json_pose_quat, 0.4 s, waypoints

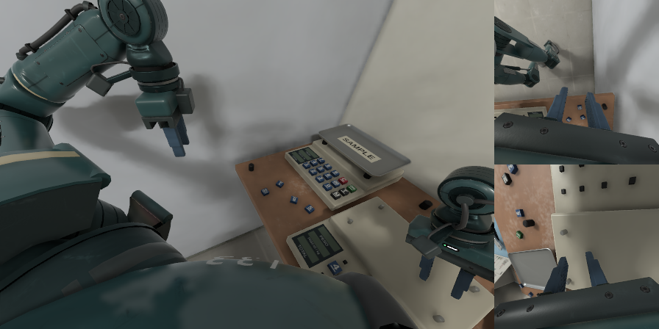R 368 -236 105, -24 -36 -90, 35 84 -42, 32. L 259 320 280, -1 -1 -100, 80 60 -2, 32. Base. Camera 98 45 498, 60 39 -70, 55 -84 0
{"right": {"position": [0.368, -0.236, 0.105], "rotation": [0.083, -0.201, -0.954, 0.204], "gripper": 0.032}, "left": {"position": [0.259, 0.320, 0.280], "rotation": [0.002, -0.446, -0.895, 0.007], "gripper": 0.032}, "base": [0.000, 0.000, 0.000]}

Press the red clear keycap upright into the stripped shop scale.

{"right": {"position": [0.423, -0.287, 0.101], "rotation": [0.015, -0.461, -0.867, 0.188]}, "left": {"position": [0.259, 0.320, 0.279]}}
